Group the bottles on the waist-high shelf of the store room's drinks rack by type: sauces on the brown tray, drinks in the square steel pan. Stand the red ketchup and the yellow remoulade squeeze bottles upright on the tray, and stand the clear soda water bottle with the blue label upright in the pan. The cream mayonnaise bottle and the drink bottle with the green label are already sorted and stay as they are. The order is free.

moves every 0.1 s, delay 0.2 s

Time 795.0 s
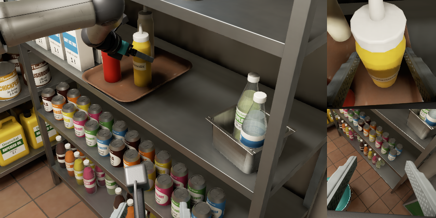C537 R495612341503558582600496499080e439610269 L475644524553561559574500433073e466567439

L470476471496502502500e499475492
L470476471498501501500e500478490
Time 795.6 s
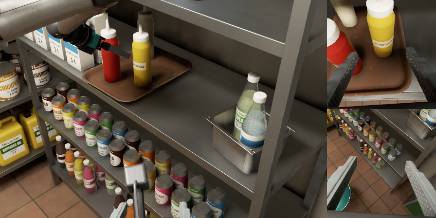C537 R495612341503558582600496499080e439610269 L457630505553561558574500433080e466555432

L490492489501500500500
L495497495501500500500
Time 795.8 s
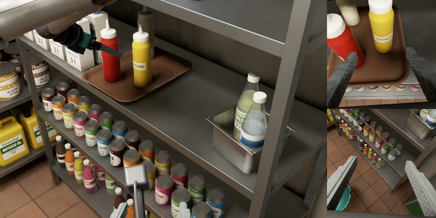C537 R495612341503558582600496499080e439610269 L454627501553561559575500433080e466554431

L498499499
hold
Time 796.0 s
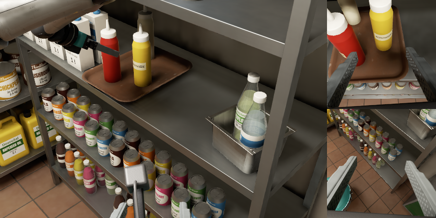C537 R495612341503558582600496499080e439610269 L452626499553560560574500433080e467553431

L500500500
hold
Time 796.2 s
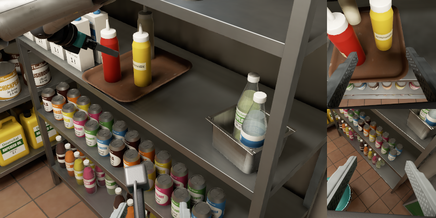C537 R495612341503558582600496499080e439610269 L452626499553560560575500433080e467553430

hold
hold
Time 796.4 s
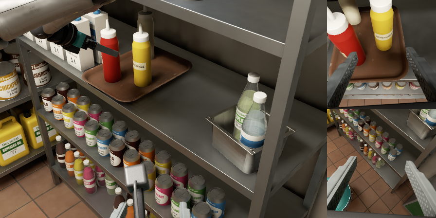C537 R495612341503558582600496499080e439610269 L452626499553560560575500433080e467553430

hold
hold
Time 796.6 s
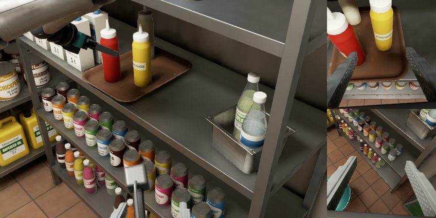C537 R495612341503558582600496499080e439610269 L452626499553560560575500433080e467553430

hold
hold
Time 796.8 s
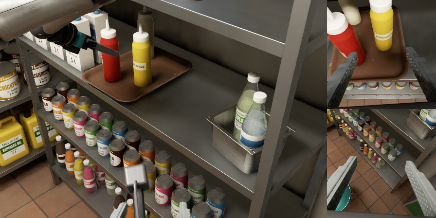C537 R495612341503558582600496499080e439610269 L452626499553560560575500433080e467553430

hold
hold
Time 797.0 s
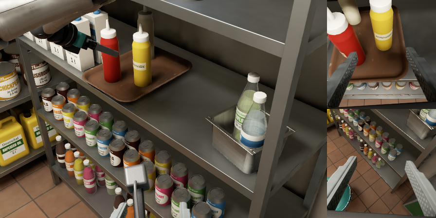C537 R495612341503558582600496499080e439610269 L452626499553560560575500433080e467553430

done
